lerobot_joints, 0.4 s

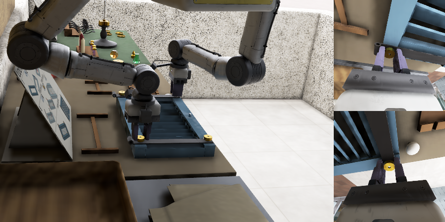R joints 1 1 -6 93 1 -94 118, 404 -203 862, 0 0 -100, 93 -37 0, 25. L joints 28 37 -114 123 12 -79 -89, 90 137 867, 0 0 -100, -28 -96 0, 24. Torso joints 558. Base. Camera -943 766 1412, 77 -53 -36, -54 -84 9
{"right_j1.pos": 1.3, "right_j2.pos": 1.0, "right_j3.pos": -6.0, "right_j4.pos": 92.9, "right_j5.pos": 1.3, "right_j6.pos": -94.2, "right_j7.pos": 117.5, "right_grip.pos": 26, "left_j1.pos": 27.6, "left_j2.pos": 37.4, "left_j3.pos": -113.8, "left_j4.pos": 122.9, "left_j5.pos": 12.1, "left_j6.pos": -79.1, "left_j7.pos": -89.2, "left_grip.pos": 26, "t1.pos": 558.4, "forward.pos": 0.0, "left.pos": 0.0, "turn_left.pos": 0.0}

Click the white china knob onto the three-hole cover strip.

{"right_j1.pos": 1.3, "right_j2.pos": 0.8, "right_j3.pos": -5.8, "right_j4.pos": 92.9, "right_j5.pos": 1.1, "right_j6.pos": -94.2, "right_j7.pos": 118.1, "right_grip.pos": 38, "left_j1.pos": 27.8, "left_j2.pos": 37.3, "left_j3.pos": -114.1, "left_j4.pos": 123.1, "left_j5.pos": 12.1, "left_j6.pos": -79.3, "left_j7.pos": -89.8, "left_grip.pos": 38, "t1.pos": 558.5, "forward.pos": 0.2, "left.pos": -0.1, "turn_left.pos": 0.0}
